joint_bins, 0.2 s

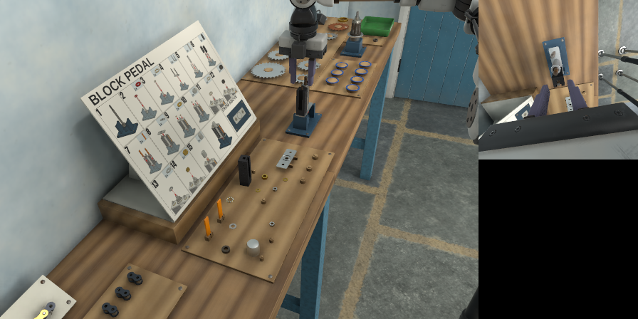R joints 85 100 -89 98 99 -90 101, 667 -299 153, 0 -1 -100, -100 -5 0, 36. Torso joints 687. Camera 354 624 643, 39 -69 -61, -89 -45 -7

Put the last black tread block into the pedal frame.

122 130 134 136 131 125 105 90 128
